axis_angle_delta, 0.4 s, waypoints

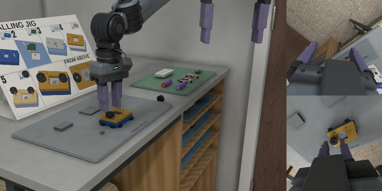R 337 -308 67, 0 0 -100, -96 28 0, 34. L 387 17 285, 0 -2 -100, 60 -80 2, 94. Camera 1027 178 382, -83 -46 -32, -49 87 0

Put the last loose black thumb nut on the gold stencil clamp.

right position: -3.2 0.3 1.2; rotation: -0.08 -0.14 0.99 34.4
left position: 0.0 0.0 0.0
